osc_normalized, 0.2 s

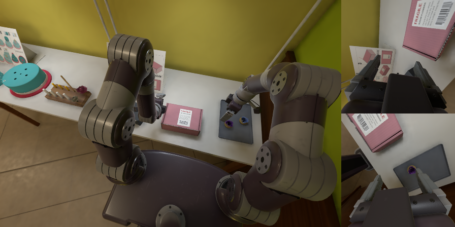R 455 -171 216, 1 13 -99, 96 -28 -3, 94. L 419 180 207, 72 1 -70, -70 -1 -72, 94. Base. Camera 8 17 861, 49 13 -86, 26 -97 0

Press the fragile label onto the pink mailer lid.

[0.000, 0.000, 0.000, 0.000, 0.000, 0.000, -1.00, 0.032, 0.242, 0.069, 0.000, 0.000, 0.000, -1.00, 0.000, 0.000, 0.000]
